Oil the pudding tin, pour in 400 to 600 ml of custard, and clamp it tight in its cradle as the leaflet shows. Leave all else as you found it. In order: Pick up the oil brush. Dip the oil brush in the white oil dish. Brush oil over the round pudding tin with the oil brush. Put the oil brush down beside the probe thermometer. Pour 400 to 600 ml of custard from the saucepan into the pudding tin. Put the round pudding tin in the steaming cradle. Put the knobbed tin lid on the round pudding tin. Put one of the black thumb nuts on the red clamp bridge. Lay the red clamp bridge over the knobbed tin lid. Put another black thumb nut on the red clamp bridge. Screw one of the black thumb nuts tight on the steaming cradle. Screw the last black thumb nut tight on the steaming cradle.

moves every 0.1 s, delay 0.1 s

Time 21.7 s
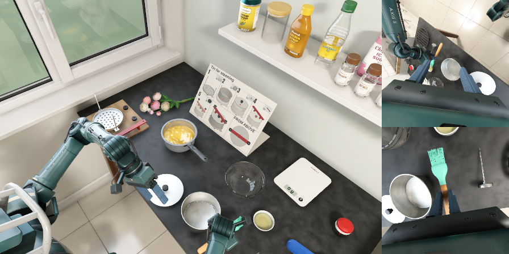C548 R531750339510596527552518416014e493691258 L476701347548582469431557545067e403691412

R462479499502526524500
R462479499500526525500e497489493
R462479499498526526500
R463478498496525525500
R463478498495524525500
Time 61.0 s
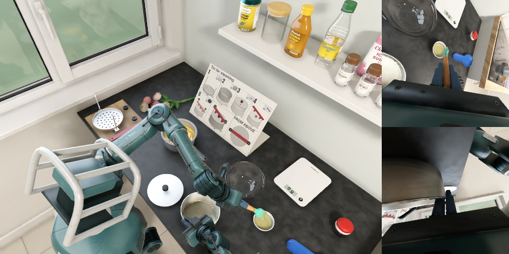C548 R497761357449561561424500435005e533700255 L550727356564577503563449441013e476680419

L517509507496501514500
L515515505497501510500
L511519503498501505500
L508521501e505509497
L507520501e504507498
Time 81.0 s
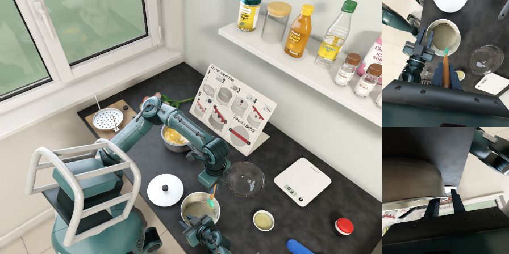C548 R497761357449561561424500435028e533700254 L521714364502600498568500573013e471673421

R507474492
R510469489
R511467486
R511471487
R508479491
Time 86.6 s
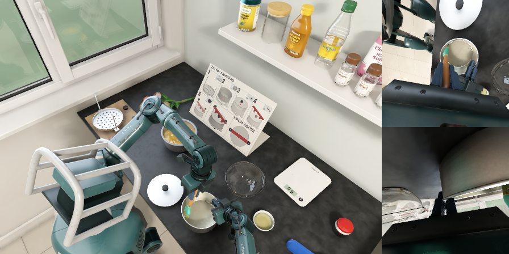C548 R528762378465560572410500457006e536704269 L504727364485598489576519562013e468681431

L510500485496460500500e495492500
L515499487496459500500e495491499
L514499491496464499500e495491499
L505499495497488500500e498498501
L494500500498513501500e502506503
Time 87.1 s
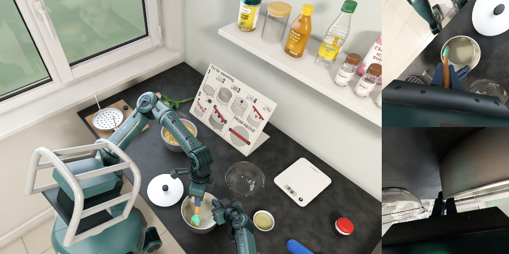C548 R529762378465561571410500456006e536704269 L509727358498598480523519595014e465675430

L488500503499528502500e504511504
L487499506499531503500e505511503
L488500508500532504500e505511502
L489500510501532503500e505510501
L491501512501532503500e505509500
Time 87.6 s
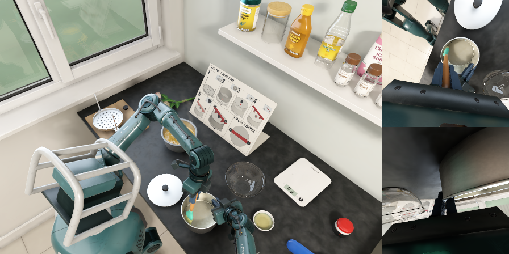C548 R528762378465561572410499457006e536704269 L504727362489598485564519574014e466679431

L493500514502531504500
L496501515503531504500
L498501512503528503500
L498502503501508502500
L498502494499487502500
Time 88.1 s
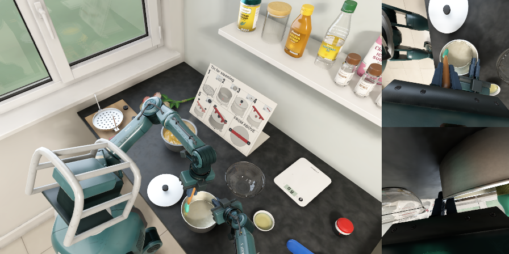C548 R528762379466561572410500457006e536704269 L502727368482598495592518535014e468683431

L498502493499485502500
hold
hold
hold
L500500494499488502500e498495499
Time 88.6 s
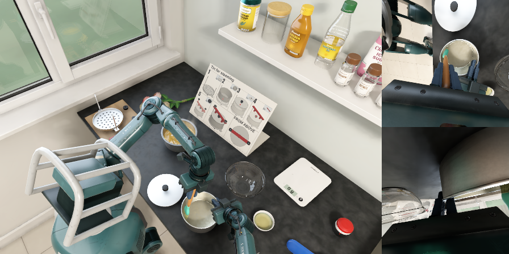C548 R528762379466561572410500457006e536704269 L502728366484598492585518549014e468682431

L502500489498475502500e497493499
L504499486497470501500e496493500
L506499487496470501500e497495500
L509499488496470500500e496495501
L511500489495469499500e496494500
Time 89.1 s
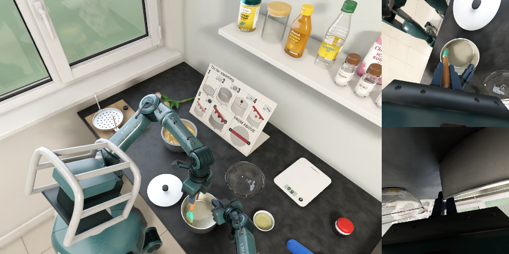C548 R528762378465561571410499456006e536704269 L505728361490598484557519580014e467679431

L513500491496469498500
L512499493496474498500
L503499497497495500500
L494499501498518500500
L487499505499532502500
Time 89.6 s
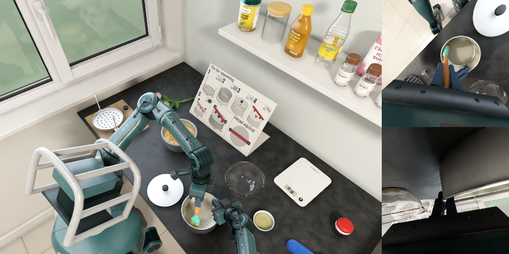C548 R529762378465561571410499456006e536704269 L509728359497598480529519594014e465676430

L485500507500535503500e504509502
L487500510500535504500
L489500511501532503500
L495499508502520501500
L499499505503506499500
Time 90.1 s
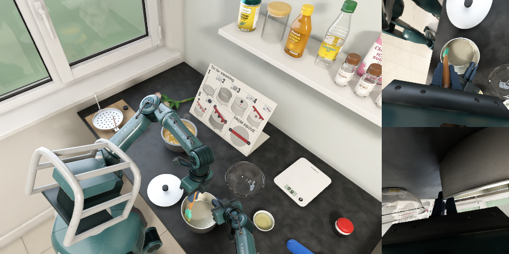C548 R528762378466561572410500457006e536704269 L503728363487598487574518564014e467680432

L504497503504496495500
L507496503504493491500
L508493503505493489500
L507490503504493490500
L504482501503495493500e492484496
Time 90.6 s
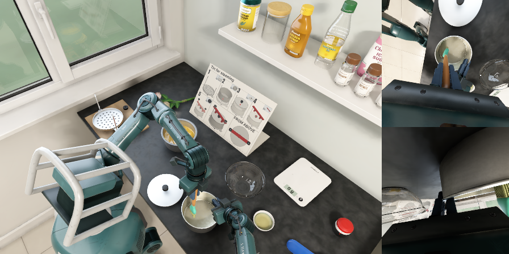C548 R529762378466561572410500457006e536704269 L506726365500600494571504571013e465677431

L502474501
L501474500501499499500
L501479500
L500488500
hold
